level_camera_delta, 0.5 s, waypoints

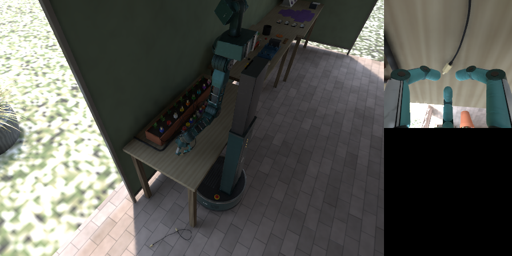R -88 1289 971, -10 99 -4, 48 1 -88, 33, tips 0 -25 136, 22 13 136, -22 13 136. Base. Camera 2154, -1 73 68, 100 1 0

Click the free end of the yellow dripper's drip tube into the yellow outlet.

R503544502500499500501t500500500i500500500m500500500 B500500500
